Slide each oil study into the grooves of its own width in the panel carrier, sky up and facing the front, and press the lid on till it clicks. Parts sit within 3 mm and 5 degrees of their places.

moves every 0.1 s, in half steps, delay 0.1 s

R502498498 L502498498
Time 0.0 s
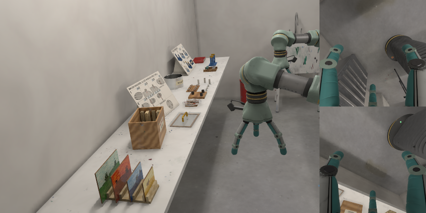C520 R646626642500600500476500403142t500418647i571541647m429541647e716579644 L562616467500600500524500597142t500582647i571459647m429459647e622579436

R502494498 L502496498
R502486498e494488499 L502488498e495492505
R502476498e494478499 L502476498e495480503
R502464498e494464501 L502464498e495466503
R502452498e494454501 L504454499e495456503
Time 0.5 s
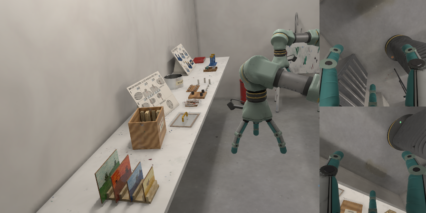C520 R646624642500600500476500403142t500418647i571541647m429541647e716577643 L562614467500600500524500597142t500582647i571459647m429459647e622578436

R502442498e494446499 L504444499e497448508
R502432498e493440495 L502432498e498442512
R502434498e493440495 L502434498e498442512
R502438498e494442497 L502440498e497446510
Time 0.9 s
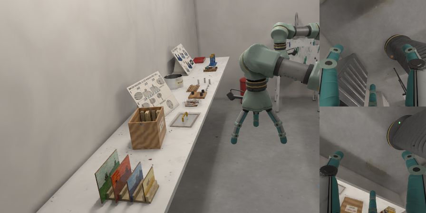C520 R646615642500600500476500403142t500418647i571541647m429541647e716568643 L562605467500600500524500597142t500582647i571459647m429459647e622569436

R502444498e494446499 L502446498e497450506
R502446498e494446499 L502446498e495450505
R502444498e494446499 L502444498e495450505
R502444498e494446499 L502444498e497448506
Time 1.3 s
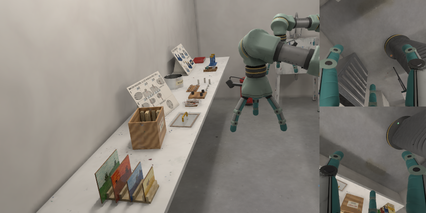C520 R646604642500600500476500403142t500418647i571541647m429541647e716556643 L562594467500600500524500597142t500582647i571459647m429459647e622557437

R502446498e494448499 L502446498e495450505
R502446498e494448499 L502446498e497450506
R502448498e494448501 L502448498e495452503
R502444498e494446499 L504444499e495448505
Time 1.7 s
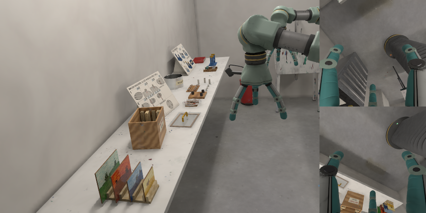C520 R646595642500600500476500403142t500418647i571541647m429541647e716547643 L562585467500600500524500597142t500582647i571459647m429459647e622548437

R502444498e494446499 L504444499e495448505
R502444498e494446499 L505446497e497448506
R503448496e494448501 L503448496e495452503
R503446496e494446499 L502446498e495450505
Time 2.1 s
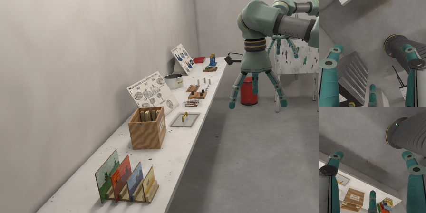C520 R646585643500600500476500403142t500418647i571541647m429541647e716538643 L562575467500600500524500597142t500582647i571459647m429459647e622538437

R502444498e494446499 L502446498e495450505
R502446498e494448501 L502448498e495450505
R502448498e494450501 L502450498e495450503
R502454498e495452505 L502454498e494454499
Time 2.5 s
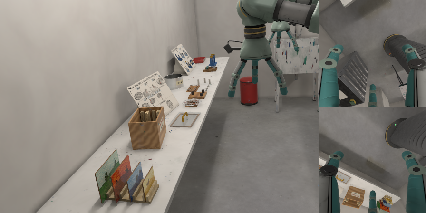C520 R646576642500600500476500403142t500418647i571541647m429541647e716528643 L562566467500600500524500597142t500582647i571459647m429459647e622529437

R502464498e495460505 L502464498e494462497
R504476499e495474505 L503476496e494476499
hold
hold
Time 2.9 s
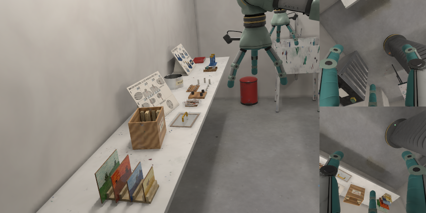C520 R646571643500600500476500403142t500418647i571541647m429541647e716523644 L562561467500600500524500597142t500582647i571459647m429459647e622524435

hold
hold
L504496499
hold
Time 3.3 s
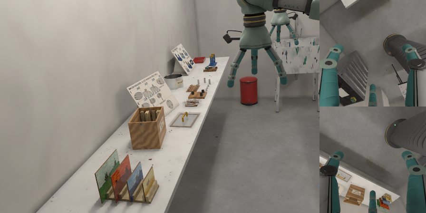C520 R646571643500600500476500403142t500418647i571541647m429541647e716523644 L562561467500600500524500597142t500582647i571459647m429459647e622524435

hold
B503498499
B508496498
B514494497
B518492495
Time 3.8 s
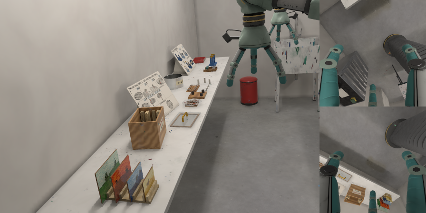C520 R645570644500600500475500403142t500418647i571541647m429541647e714523646 L560560469500600500525500597142t500582647i571459647m429459647e618524438

B523490494
B527488493
B531486492
B535484491
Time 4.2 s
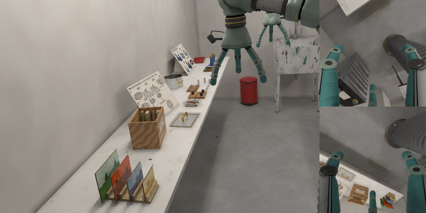C520 R637571654500600500473500404142t500418647i571541647m429541647e707523654 L548561481500600500527500596142t500582647i571459647m429459647e607524448

B538483490
B542481489
R500498500 B545480488
B548478488
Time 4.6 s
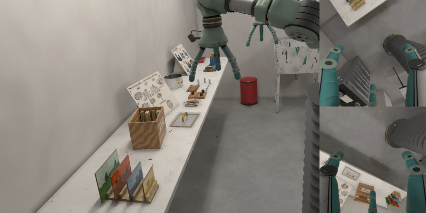C520 R626570668500600500470500405142t500418647i571541647m429541647e696523666 L532561498500600500530500595142t500582647i571459647m429459647e589524464

B550477487
B552476486
B554476486
B555475486
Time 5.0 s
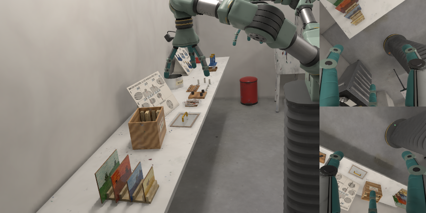C520 R613571687500600500466500406142t500418647i571541647m429541647e683523682 L512561521500600500534500594142t500582647i571459647m429459647e568524484

B555474485
B556474485
B556474485
B556475486
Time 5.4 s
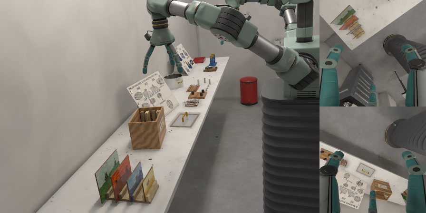C520 R600571708500600500462500407142t500418647i571541647m429541647e670523700 L492561547500600500538500593142t500582647i571459647m429459647e546524507

B555475486
B553476486
B551476486
B549477487
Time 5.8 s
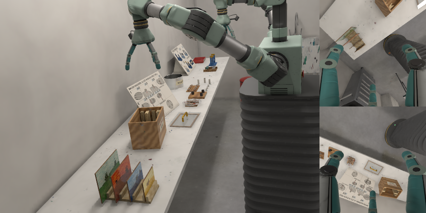C520 R588571729500600500458500409142t500418647i571541647m429541647e658523717 L473561573500600500542500591142t500582647i571459647m429459647e526524530

B547479488
B544480489
B541481489
B538483490
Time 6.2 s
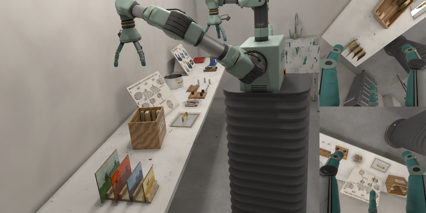C520 R579571747500600500455500411142t500418647i571541647m429541647e648523732 L459561594500600500545500589142t500582647i571459647m429459647e510524550

B534485491
B530487492
B525489493
B521490495
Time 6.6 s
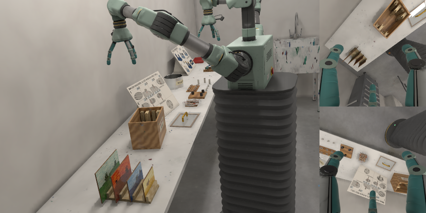C520 R574571759500600500453500412142t500418647i571541647m429541647e642523743 L449561610500600499547500588142t500582647i571459647m429459647e500524563

B517492496
B512495497
B506497498
hold
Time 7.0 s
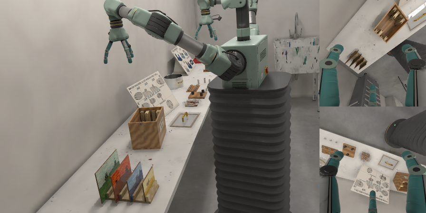C520 R571571764500600500452500412142t500418647i571541647m429541647e640523747 L446561616500600499548500588142t500582647i571459647m429459647e496524569

hold
hold
hold
hold
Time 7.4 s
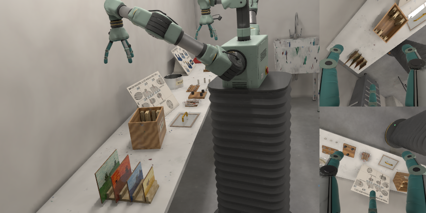C520 R572570763500600500452500412142t500418647i571541647m429541647e640523747 L446560615500600500548500588142t500582647i571459647m429459647e496524570

hold
hold
hold
hold
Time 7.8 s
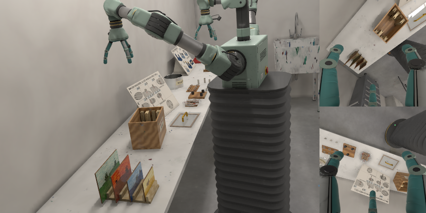C520 R571571764500600500452500412142t500418647i571541647m429541647e640523747 L446561616500600500548500588142t500582647i571459647m429459647e496524570

hold
hold
hold
L499516476500494500500t500498500i498501500m502501500
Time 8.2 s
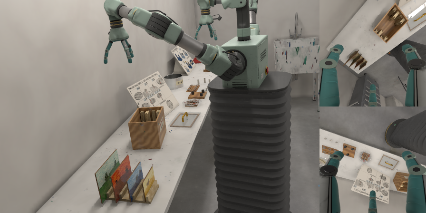C520 R572570764500600500452500412142t500418647i571541647m429541647e640523747 L446560615500600500548500588142t500582647i571459647m429459647e496524570

L497536451500488500500t500490500i491505500m509505500
L494560416500480500500t500488500i490506500m510506500
L489576391500476500500t500489500i490506500m510506500
L488588375502472500500t500492500i491505500m509505500
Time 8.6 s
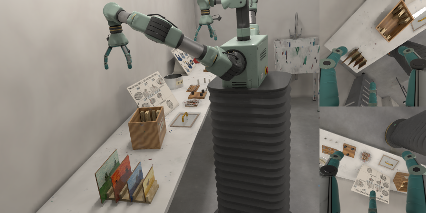C520 R572571764500600500452500412142t500418647i571541647m429541647e640523747 L445569604500600499539501592124t500570647i561465647m439465647e495529557

L488594371502470500500t500494500i490506500m510506500
L488598369500470500500t500495500i490506500m510506500
L488598371500470500500t500495500i490505500m510505500
L488596373500470500500t500493500i490506500m510506500
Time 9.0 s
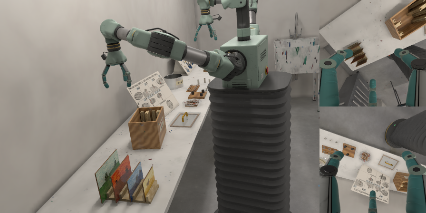C520 R571570763500600500452500412142t500418647i571541647m429541647e640523747 L442587581500600500522500598102t500563647i549472647m451472647e497542538

L490596373500470500500t500492500i490506500m510506500e515586421
L490596371498470500500t500492500i490506500m510506500
L488596369498468500500t500492500i490506500m510506500
L488596371500468500500t500491500i490506500m510506500
